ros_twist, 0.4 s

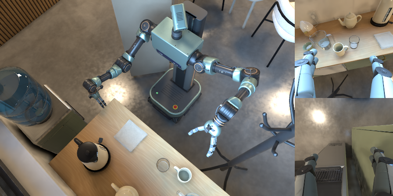R 664 -250 805, 3 -1 -100, 2 100 -1, 126, tips 0 -75 146, 12 74 147, -12 74 147. L 525 542 1180, 74 -4 -67, -20 -97 -16, 126, tips 0 75 145, 12 -74 147, -12 -74 147. Camera 861 577 2425, -26 -31 -92, -67 74 -6

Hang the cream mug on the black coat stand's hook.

right_twist: {linear: {x: 0.001, y: 0.002, z: -0.079}, angular: {x: 0.00, y: 0.00, z: 0.00}}
right_gripper: {position: 0.126}
right_thumb: {thumb_x: 0.000, thumb_y: 0.000, thumb_z: 0.000}
right_index: {index_x: 0.000, index_y: 0.000, index_z: 0.000}
right_middle: {middle_x: 0.000, middle_y: 0.000, middle_z: 0.000}
left_twist: {linear: {x: -0.001, y: 0.002, z: -0.078}, angular: {x: 0.00, y: 0.00, z: 0.00}}
left_gripper: {position: 0.126}
left_thumb: {thumb_x: 0.000, thumb_y: 0.000, thumb_z: 0.000}
left_index: {index_x: 0.000, index_y: 0.000, index_z: 0.000}
left_middle: {middle_x: 0.000, middle_y: 0.000, middle_z: 0.000}
